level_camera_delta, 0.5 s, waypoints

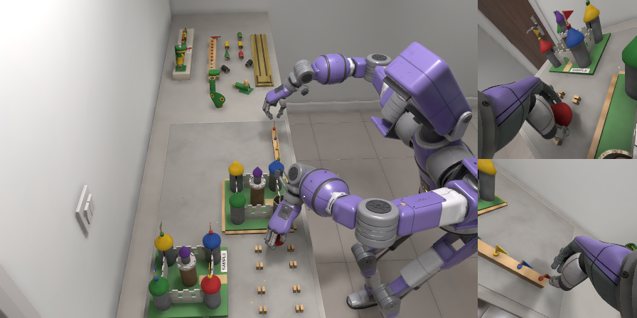R 132 1039 1334, 0 100 0, -100 0 1, 15, tips 15 32 125, 23 61 125, 6 61 125, -10 40 67. L 103 1065 750, 0 100 0, 56 0 83, 48, tips 15 -14 124, 24 -77 125, 6 -77 125, -10 -40 60. Base. Camera 1976, -1 69 72, 100 2 0

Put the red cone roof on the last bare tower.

R500500500t500500500i500500500m500500500r500500500 L512422578500517500485t501488499i499506499m500506499r500499497
